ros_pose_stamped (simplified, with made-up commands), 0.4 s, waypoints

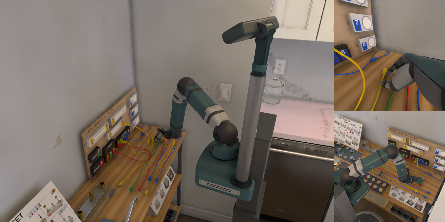R 582 -301 876, 64 16 -75, 29 -96 4, 11, tips 15 29 124, 15 65 125, 6 44 74. Camera -151 1131 1940, 36 -81 -47, -91 -41 0
pose: {position: {x: 0.5815, y: -0.3010, z: 0.8760}, orientation: {x: -0.925, y: -0.142, z: -0.350, w: 0.032}}
gripper: {position: 0.0108}
thumb: {thumb_x: 0.0154, thumb_y: 0.0285, thumb_z: 0.1244}
index: {index_x: 0.0153, index_y: 0.0651, index_z: 0.1254}
middle: {middle_x: 0.0062, middle_y: 0.0435, middle_z: 0.0743}

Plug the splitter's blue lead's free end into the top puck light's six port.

pose: {position: {x: 0.5997, y: -0.3036, z: 0.9010}, orientation: {x: -0.926, y: -0.137, z: -0.351, w: 0.032}}
gripper: {position: 0.0152}
thumb: {thumb_x: 0.0154, thumb_y: 0.0255, thumb_z: 0.1244}
index: {index_x: 0.0153, index_y: 0.0681, index_z: 0.1254}
middle: {middle_x: 0.0060, middle_y: 0.0428, middle_z: 0.0741}
